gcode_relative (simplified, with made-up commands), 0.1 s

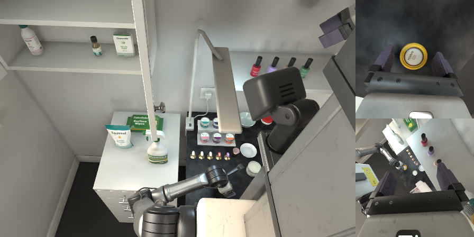R 558 -235 684, 17 62 -76, 91 -40 -12, 94. L 322 -32 35, 14 -45 -88, -95 -30 0, 86. Camera -86 199 1059, 61 2 -79, 4 -100 1

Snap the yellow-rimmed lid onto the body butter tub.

T2 G91 G1 X0.5 Y-0.9 Z-4.9
